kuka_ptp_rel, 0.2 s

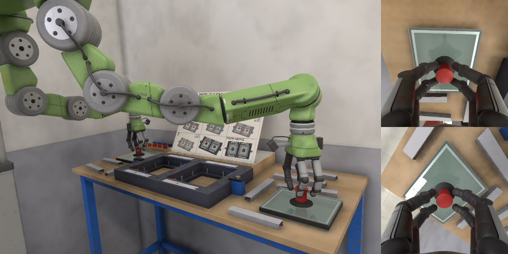R joints 48 26 39 34 138 122 46, 450 -602 61, 0 1 -100, 71 70 0, 31, tips 18 -23 147, 18 24 147, -18 24 147, -18 -24 147. L joints 3 4 60 36 137 124 -137, 567 224 53, 0 0 -100, -1 -100 0, 24, tips 18 21 145, 18 -19 145, -18 -19 145, -18 19 145. Torso joints 712. Base. Camera -238 -819 351, 75 64 -16, 64 -76 -7

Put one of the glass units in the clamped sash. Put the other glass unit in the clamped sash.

R: PTP_REL {A1 -0.06, A2 0.34, A3 -1.21, A4 0.00, A5 0.75, A6 -1.30, A7 0.80}
R: GRIP(19.3)
R: SET_thumb({thumb_x 0.0, thumb_y 2.3, thumb_z -1.0})
R: SET_index({index_x 0.0, index_y -3.7, index_z -1.5})
R: SET_middle({middle_x 0.0, middle_y -3.7, middle_z -1.5})
R: SET_ring({ring_x 0.0, ring_y 3.7, ring_z -1.5})
L: PTP_REL {A1 -0.04, A2 0.25, A3 -0.23, A4 -0.14, A5 0.07, A6 -0.15, A7 0.12}
L: GRIP(20.6)
L: SET_thumb({thumb_x 0.0, thumb_y 0.4, thumb_z 0.9})
L: SET_index({index_x 0.0, index_y -1.3, index_z 1.4})
L: SET_middle({middle_x 0.0, middle_y -1.3, middle_z 1.4})
L: SET_ring({ring_x 0.0, ring_y 1.3, ring_z 1.4})
